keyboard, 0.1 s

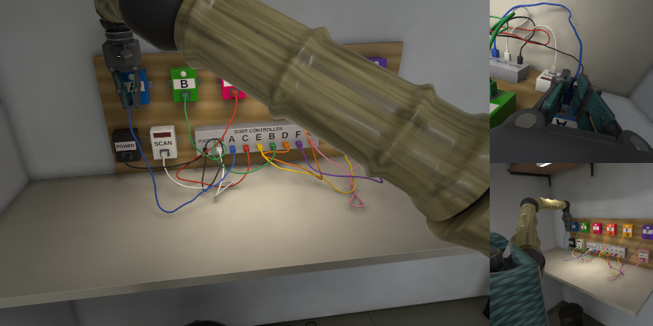R -305 253 906, -1 100 6, -99 0 -14, 16. Base. Camera 527, -1 44 90, 100 3 0

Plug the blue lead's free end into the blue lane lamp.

> x16
